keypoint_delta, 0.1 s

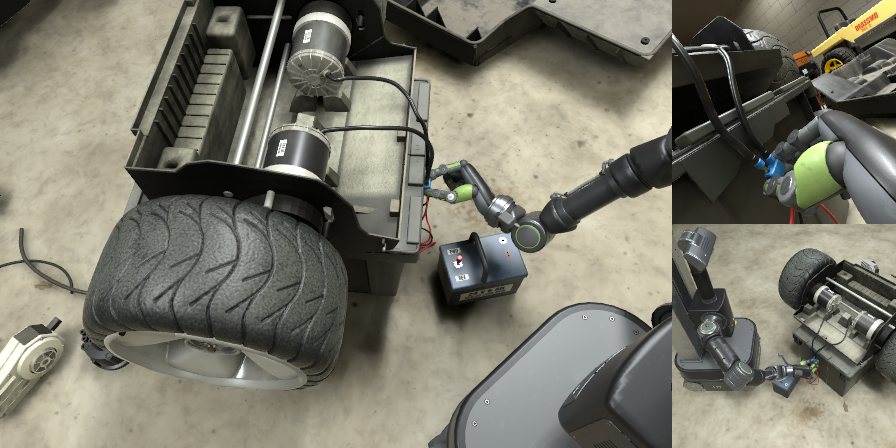R 97 889 561, -97 21 10, 5 -20 98, 14, tips 16 30 113, 26 60 112, 7 58 115, -12 48 55, -26 46 51. Camera 1119, -9 88 47, 99 10 0

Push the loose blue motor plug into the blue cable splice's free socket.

R499500501501497513500502486t504524491i498488496m499490495r500500500l500500500
